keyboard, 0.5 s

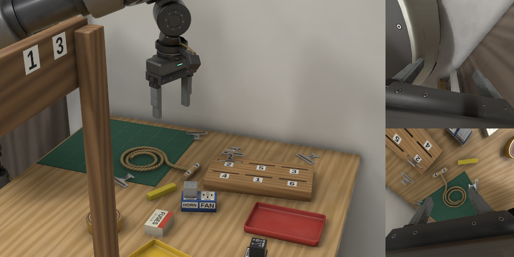R -48 507 1202, -2 100 4, -69 2 -73, 79. L -538 1192 1495, 9 99 5, 2 -5 100, 110. Camera 1466, 0 42 91, 100 0 0

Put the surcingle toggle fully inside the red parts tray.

R> d46 f25 w5 e21 j1 x13
